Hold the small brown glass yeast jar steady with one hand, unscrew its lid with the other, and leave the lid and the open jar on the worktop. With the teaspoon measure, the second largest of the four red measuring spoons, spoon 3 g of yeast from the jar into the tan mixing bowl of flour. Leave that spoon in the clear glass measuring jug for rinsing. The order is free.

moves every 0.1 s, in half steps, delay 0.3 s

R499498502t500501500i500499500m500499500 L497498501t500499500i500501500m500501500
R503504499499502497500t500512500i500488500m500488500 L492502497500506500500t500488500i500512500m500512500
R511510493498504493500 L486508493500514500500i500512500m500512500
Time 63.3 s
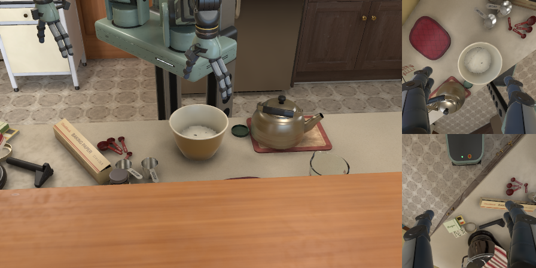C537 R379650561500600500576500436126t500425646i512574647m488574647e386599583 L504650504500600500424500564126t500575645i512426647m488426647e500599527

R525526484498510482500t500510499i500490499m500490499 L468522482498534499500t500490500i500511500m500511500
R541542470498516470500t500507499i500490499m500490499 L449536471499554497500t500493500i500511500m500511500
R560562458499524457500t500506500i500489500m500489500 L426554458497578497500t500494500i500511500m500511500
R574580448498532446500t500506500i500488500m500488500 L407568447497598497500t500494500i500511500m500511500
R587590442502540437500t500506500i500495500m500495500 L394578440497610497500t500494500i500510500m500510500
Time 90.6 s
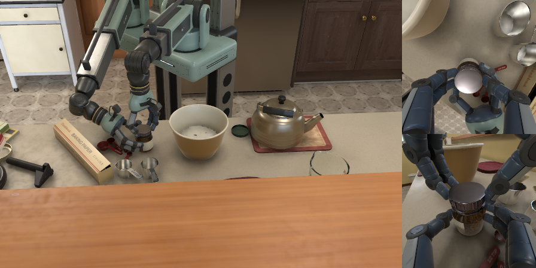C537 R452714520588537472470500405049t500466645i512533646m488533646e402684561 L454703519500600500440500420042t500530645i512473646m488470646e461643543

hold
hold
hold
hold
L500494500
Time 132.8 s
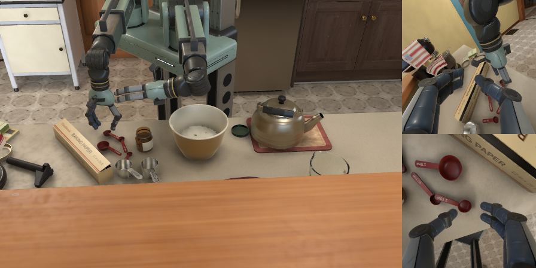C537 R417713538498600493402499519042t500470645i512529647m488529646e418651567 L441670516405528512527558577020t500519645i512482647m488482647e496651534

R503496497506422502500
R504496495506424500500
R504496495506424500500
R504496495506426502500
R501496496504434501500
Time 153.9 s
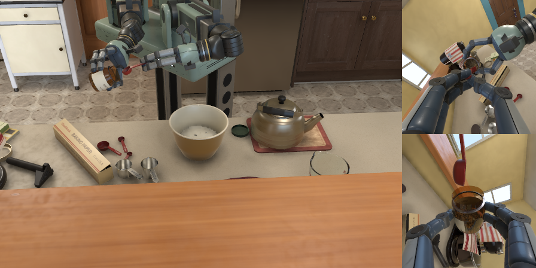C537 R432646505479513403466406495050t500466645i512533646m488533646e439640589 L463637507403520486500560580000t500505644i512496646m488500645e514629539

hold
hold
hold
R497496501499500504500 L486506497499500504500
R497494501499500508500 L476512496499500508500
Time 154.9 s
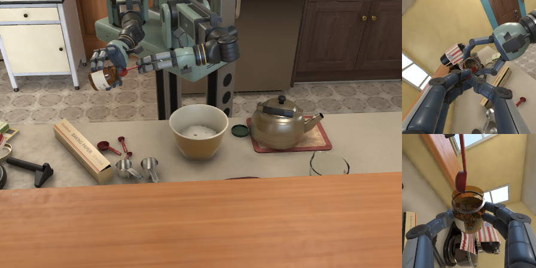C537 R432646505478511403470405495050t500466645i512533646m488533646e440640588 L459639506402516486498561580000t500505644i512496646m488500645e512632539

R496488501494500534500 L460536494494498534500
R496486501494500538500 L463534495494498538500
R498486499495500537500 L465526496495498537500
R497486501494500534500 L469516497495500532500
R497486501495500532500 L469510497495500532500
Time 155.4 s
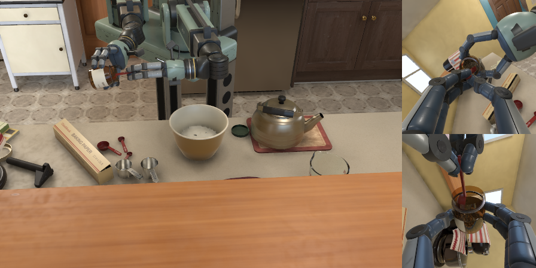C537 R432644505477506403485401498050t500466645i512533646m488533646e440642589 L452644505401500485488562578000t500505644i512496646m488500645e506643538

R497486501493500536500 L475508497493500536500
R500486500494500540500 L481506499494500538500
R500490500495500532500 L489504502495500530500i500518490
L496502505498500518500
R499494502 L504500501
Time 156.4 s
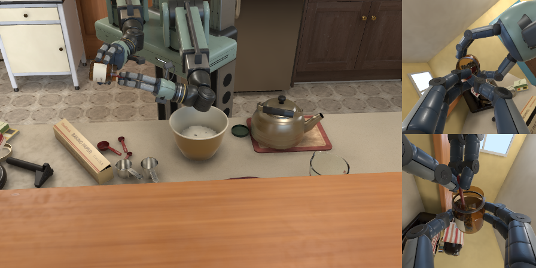C537 R432641505478492403521402503050t500466645i512533646m488533646e440646588 L446647504407465486467558575000t500505644i512496646m488500645e499664537

R497500501501500492500 L498490495501500496500
R497502501502500484500 L501490498501500492500
R497504501503500480500 L501488503502500490500
R497506501504500476500 L501488504502500488500
R497506501504500476500 L501488504503500486500
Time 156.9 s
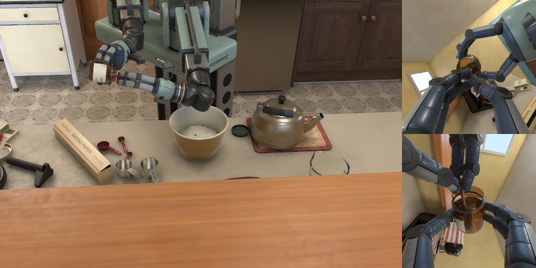C537 R432641504477493403519402503050t500466645i512533646m488533646e440645588 L446647504407466486467558575000t500505644i512497646m488500645e498664537

R497506501505500474500 L503488503502500484500
R497506501503500475500 L503486503502500482500
R497506501503500475500 L506488502502500482500
R497506501504500478500 L511488504502500482500
R497504501504500478500 L519492505502500484500
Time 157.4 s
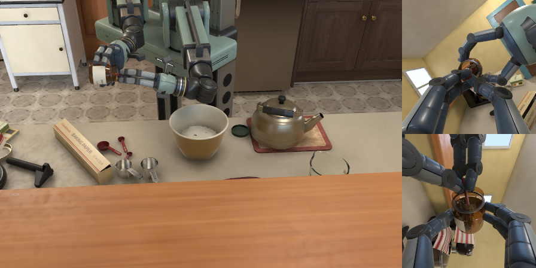C537 R432642505477499403502400500050t500466645i512533646m488533646e440644588 L446645504404475486473559576000t500505644i512497646m488500645e500658537

R499504502503500480500 L526492505503500486500
R499504502503500480500 L530494507502500488500
R499504502503500480500 L526494505
R500504500504500478500 L521496506501500498500
R500506500504500476500 L518500504499500502500
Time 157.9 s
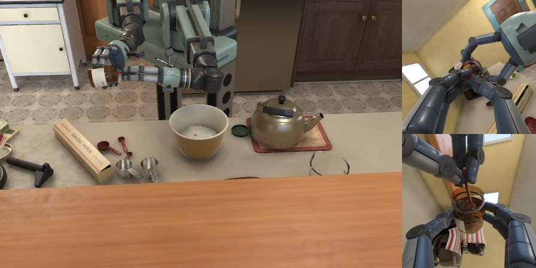C537 R432644505477505403487401498050t500466645i512533646m488533646e440642588 L450644505402486485480561577000t500505644i512497646m488500645e503651538

R500506500504500476500 L518500504499500504500
R499506502504500476500 L518500504499500504500
R501506503503500474500 L516498504499500504500
R501506503505500470500 L516496504498500506500
R504508501504500465500 L518494504498500506500
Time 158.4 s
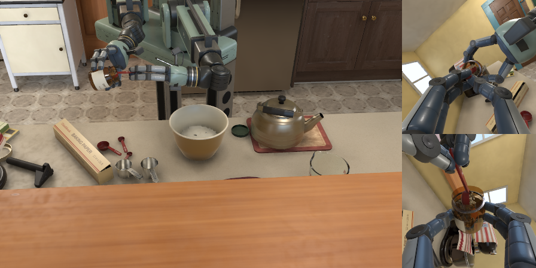C537 R432646504478512403470405495050t500466645i512533646m488533646e440640588 L455644505402487485480561577000t500505644i512497646m488500645e508651539

R504508501506500462500 L518492504500500506500
R506508502506500460500 L516492504500500506500
R506510502508500456500 L509492503500500506500
R508510503507500451500 L504494501
R508510503508500448500 L499494502499500504500
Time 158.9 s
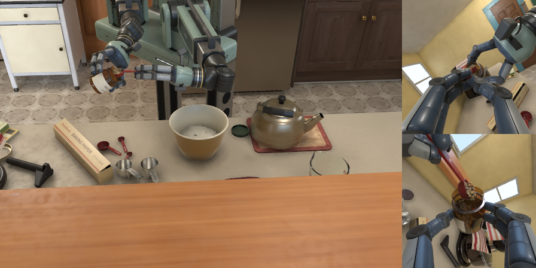C537 R433648505482518403451413493050t500466645i512533646m488533646e439639588 L458643506403483485478561576000t500505644i512497646m488500645e510652539

R509510503509500446500 L497494501499500504500
R511508504509500446500 L497494501498500506500
R511508504509498446500 L496496501
R514506503509498446500 L496496501500500506500
R512506502508500448500 L494496500
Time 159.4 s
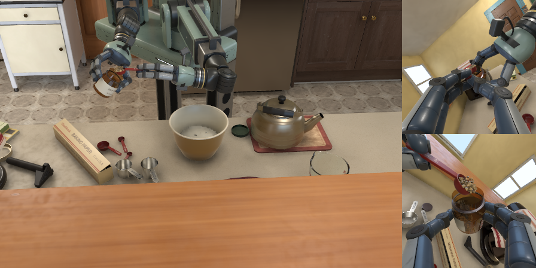C537 R435650505490529405425435489050t500466645i512533646m488533646e437636588 L459642506403480485476560576000t500505644i512497646m488500645e511652539

R509502503506500462500
hold
R501498503
Lt500486493
hold
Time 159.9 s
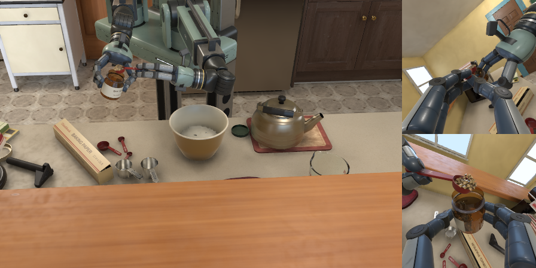C537 R438652505501535406408464486050t500466645i512533646m488533646e434634587 L459641506404477485474560576000t500505644i512497646m488500645e510654539

hold
hold
hold
hold
hold
R497498501 L499498502
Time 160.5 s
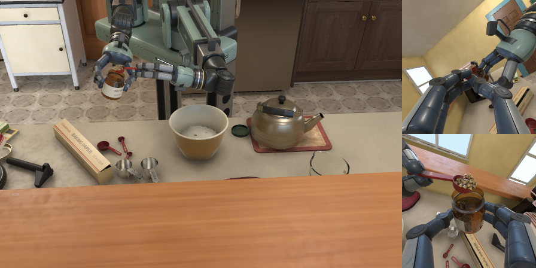C537 R438652506501535406407466486050t500466645i512533646m488533646e433634587 L459641506404477485474560576000t500506644i512497646m488501645e510654539

R496500501501500496500 L503498503
R494504500502500490500 L509500503499498502500
R489510500502500482500 L521502508499496502500
R487516500503500474500 L535504510499492504500
R483522500506500466500 L552506515499490504500
R483528500510498461500 L565508520498488506500
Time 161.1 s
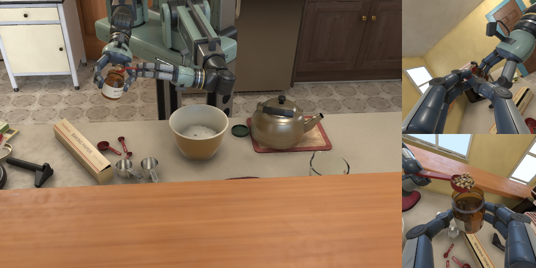C537 R438653505502536407407468485050t500466645i512533646m488533646e433634587 L459641506404477485474560576000t500506644i512497646m488501645e511654539

R486536503515494465500 L579512522498486506500
R493542506520488473500 L587514525499484504500
R504550512526480486500 L593518525499482502500
R513556517532470499500 L595520526500482500500
R520562520532462505500 L595522526501482498500
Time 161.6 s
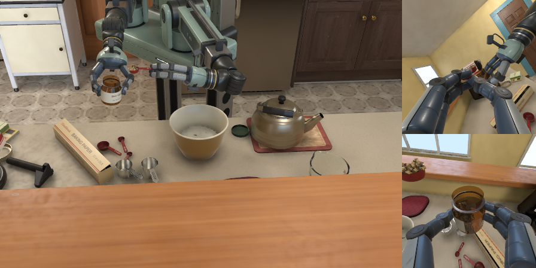C537 R436658505511539409402489484050t500466645i512533646m488533646e427636586 L470643509406474479467559573000t500506644i512497646m488501645e518656545

R522566523531454507500 L595524526502482494500
R523568523526450503500 L593524525503482491500
R523570523523446502500 L592528527505484487500
R522568523516444497500 L590528527508484484500
R522570521509442493500 L587532525509484480500
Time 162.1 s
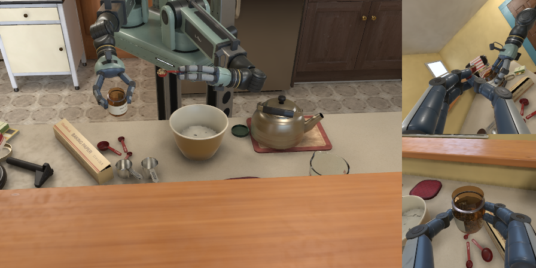C537 R439670509529556422407498464050t500466645i512533646m488533646e420638581 L489647513409474467458559569000t500506644i512497646m488501645e531660555

R522570521502442488500 L577532522513484477500
R522570521497442484500 L564536517515486471500
R522568523490444481500 L546538513519490466500
R520566520485446477500 L533540508520494463500
R518566520481450476500 L516542502524496458500
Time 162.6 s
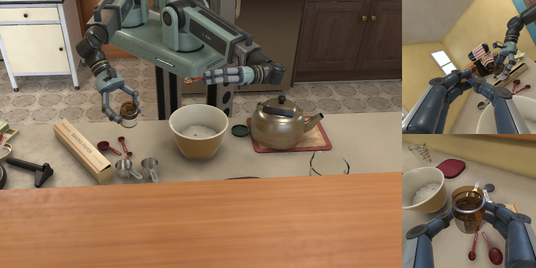C537 R444685513556562445427504432050t500466645i512533646m488533646e412647572 L508654518412486455456561567000t500506644i512497646m488501645e544659563

R517566519479456475500 L504542499525498456500
R513568516478464477500 L495540496525498456500
R512568513482472480500 L491538497523500460500
R507566509488482487500 L491532497519500464500
R504562506 L491526497517500470500
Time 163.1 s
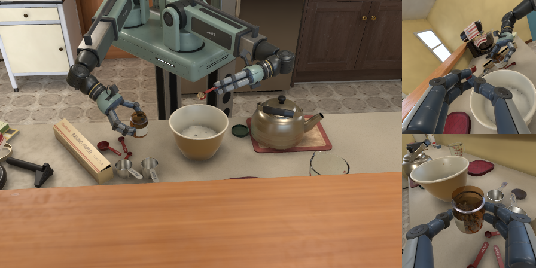C537 R450698518580548465457505410050t500466645i512533646m488533646e404665564 L514663519414515451469560573000t500506644i512497646m488501645e549652566

R499550504 L494518498512500479500
R499538502 L494512500513496488500
R497524501 L496506501536482511500
R498516499t500517496i500487498m500487498 L497500501567462533500
Rt500506499i500495499m500495499 L497498501592448551500
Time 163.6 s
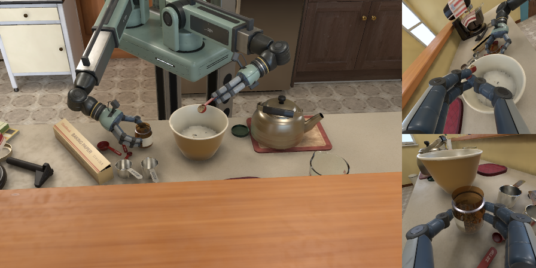C537 R452711520588538472469500405050t500466645i512533646m488533646e401681561 L513671518421541455482556581000t500506644i512497646m488501645e544646564

Rt500499500i500501500m500501500 L497498501604440559500
Rt500497500i500503500m500503500 L497498501607438563500
Rt500495500i500505500m500505500 L498498499607438563500
Rt500486500i500514500m500514500 L498498499607438563500
R499498502t500488500i500511500m500511500 L498498499607438563500
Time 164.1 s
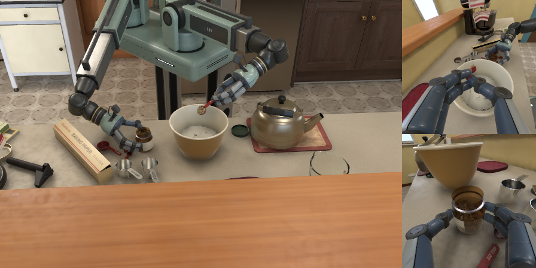C537 R452715520588538472469500405052t500465645i512534646m488534646e401684561 L513672518423545455455512589000t500506644i512497646m488501645e543645564

Rt500493500i500507500m500507500 L497498501607438563500
L499498502607438563500
L499496502607438563500
L499496502607438563500
R493494502 L497496501607438563500
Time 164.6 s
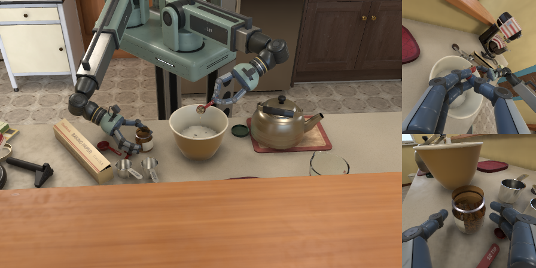C537 R452715520588538472469500405078t500452645i512547647m488547647e401684561 L513672518422545456439429534000t500506644i512497646m488501645e543645564

R489490502 L497498501601440560500
R479482505 L497498501575456545500
R471474509
R461466513 L498490499
R454456515 L501482498
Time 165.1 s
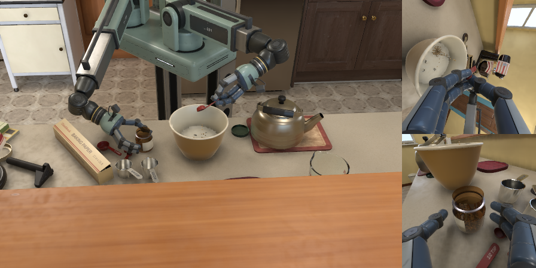C537 R451714520588538472469500405078t500452645i512547647m488547647e401684561 L513672518422544456473412460000t500506644i512497646m488501645e543645564

R451446516 L512470491501500492500
R452438514 L530460481502500484500
R458428515 L558456464500500470500
R464420510 L584456445501502458500
R471420509 L608464431499504444500
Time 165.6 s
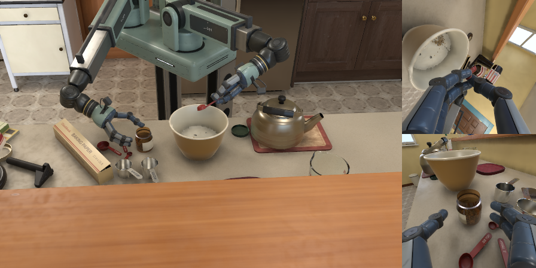C537 R444707522588538472469500405078t500452645i512547647m488547647e395678563 L514670518423545455487420442000t500506644i512497646m488501645e544643564

R478426507 L622472421500506436500
R485440505 L631482416499508432500
R490458503 L633490415498510429500
R493474502 L634498413499512427500
L634504413501514426500
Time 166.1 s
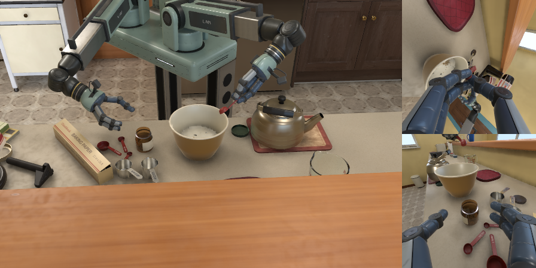C537 R437693524588538472469500405078t500452645i512547647m488547647e389666566 L531663507438565457463427443000t500506644i512497646m488501645e552628552

L634510413504518425500
L634516413505520423500
L633524415507522424500
L628530417508524426500
L617532424508524433500
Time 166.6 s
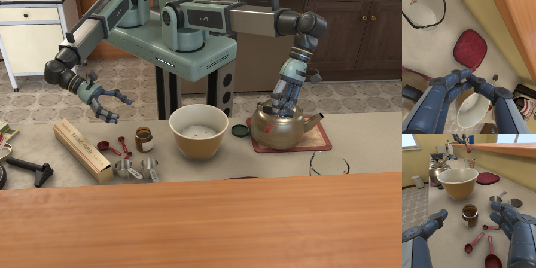C537 R436687525588538472469500405078t500452645i512547647m488547647e388661566 L558664490472588461428454448000t500506644i512497646m488501645e560616533

L601532433507522439500
L576526449506516453500
L554520464506512466500
L528512481
hold
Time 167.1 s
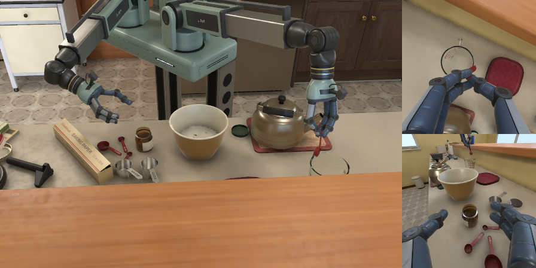C537 R436687525588538472469500405078t500452645i512547647m488547647e388661566 L585669473510594467409496460000t500506644i512497645m488501645e564617514

hold
L499498502499500497500
hold
hold
hold
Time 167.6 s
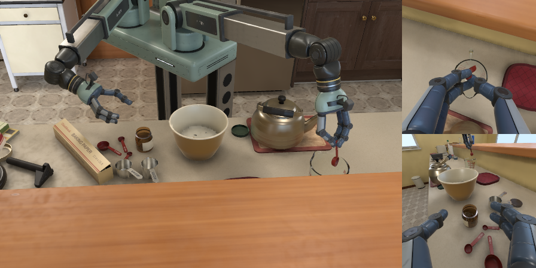C537 R436687525588538472469500405078t500452645i512547647m488547647e388661566 L592672469522592469407510465000t500506644i512497645m488501645e565620509

hold
L498504499499498502500
L498514499499498504500
L501532498499496508500
L503548499498494510500
L501560498
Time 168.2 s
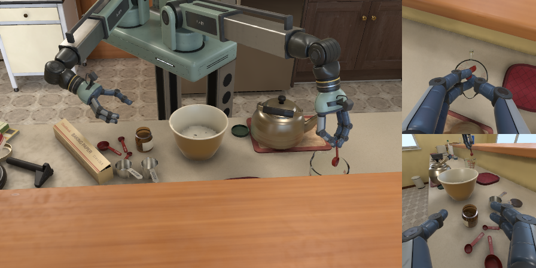C537 R436687525588538472469500405078t500452645i512547647m488547647e388661566 L592673468522592468407510464000t500506644i512497645m488501645e564621509

L501568498500496506500
L498568499
L497568501
L497562501
L497554501
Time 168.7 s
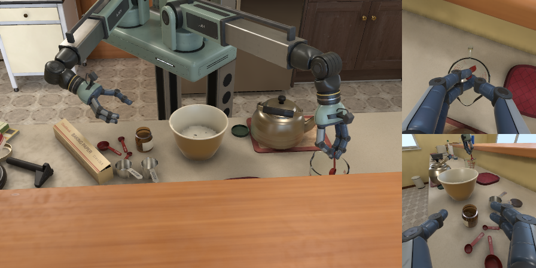C537 R436687525588538472469500405078t500452645i512547647m488547647e388661566 L593684468519593468408505461000t500506644i512497645m488501645e567628508

L497542501
L497532501
L497520501
L497512501t500489495i500514493m500509496
Lt500496499i500505498m500503499
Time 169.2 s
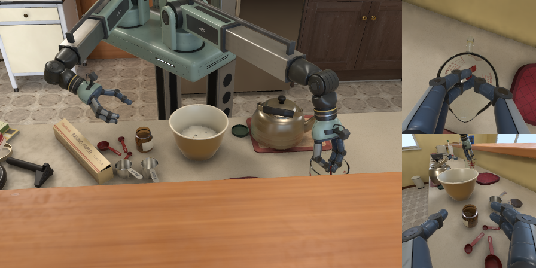C537 R436687525588538472469500405078t500452645i512547647m488547647e388661566 L593696468518593468408505461000t500506644i512497645m488501645e567639508

Lt500501500i500499500m500499500
Lt500503500i500497500m500497500
Lt500503499i500497499m500496499
Lt500502499
Lt500500499m500498500
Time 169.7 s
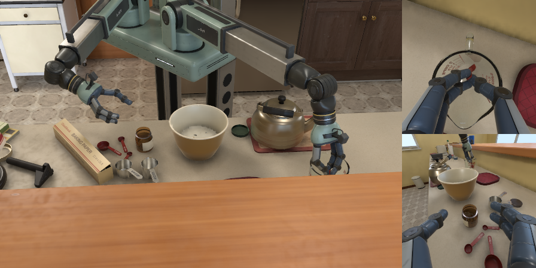C537 R436687525588538472469500405078t500452645i512547647m488547647e388661566 L592698468518593468408505461000t500508645i512495646m488499645e567642508

Lt500499500i500498500m500496500
Lt500501501i500498501m500495501
Li500498501
Lt500502501i500498501m500496502
hold
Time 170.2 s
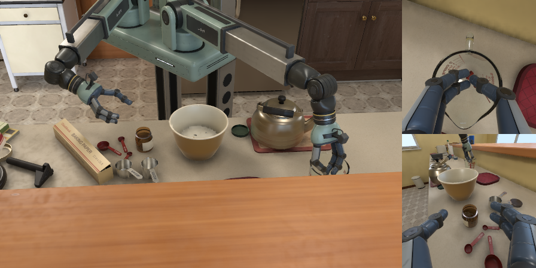C537 R436687525588538472469500405078t500452645i512547647m488547647e388661566 L592698468518593468408505461000t500509644i512492645m488495645e567642508

hold
L499494502
L499490502
L499480502
L497470501
L497456501
L497442503
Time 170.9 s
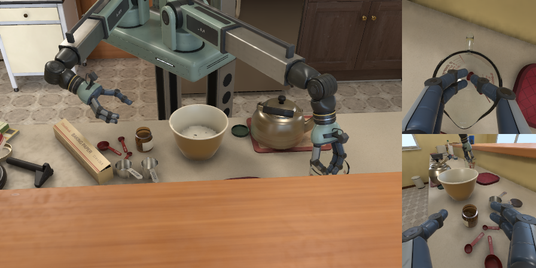C537 R436687525588538472469500405078t500452645i512547647m488547647e388661566 L593698468518593468408505461004t500511645i512490646m488490647e567642508

L493428506
L491420514
L484412522
L479410529
L478414530
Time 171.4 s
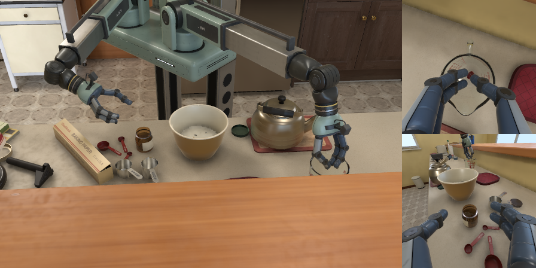C537 R436687525588538472469500405078t500452645i512547647m488547647e388661566 L592690468518593468408505461004t500511645i512490646m488490647e567635508

L478424530
L483442524
L488458517
L492476510
hold
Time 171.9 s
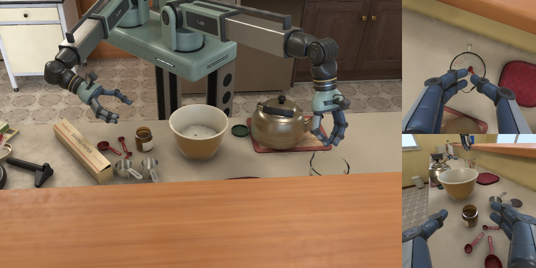C537 R436687525588538472469500405078t500452645i512547647m488547647e388661566 L589673473518593468408505461004t500511645i512490646m488490647e564621513

hold
hold
hold
hold
hold
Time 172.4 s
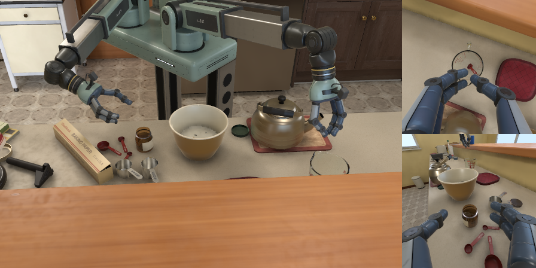C537 R436687525588538472469500405078t500452645i512547647m488547647e388661566 L588668475518593468408505461004t500511645i512490646m488490647e562617515

hold
hold
hold
hold
hold
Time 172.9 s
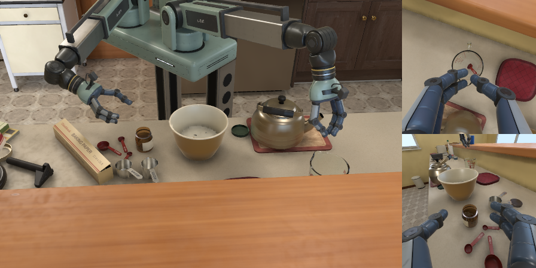C537 R436687525588538472469500405078t500452645i512547647m488547647e388661566 L588668475518593468408505461004t500511645i512490646m488490647e562617515

hold
hold
hold
hold
hold
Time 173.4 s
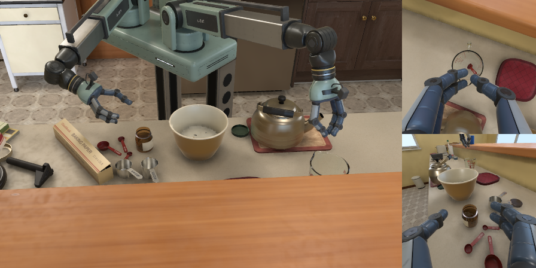C537 R436687525588538472469500405078t500452645i512547647m488547647e388661566 L588668475518593468408505461004t500511645i512490646m488490647e562617515

done
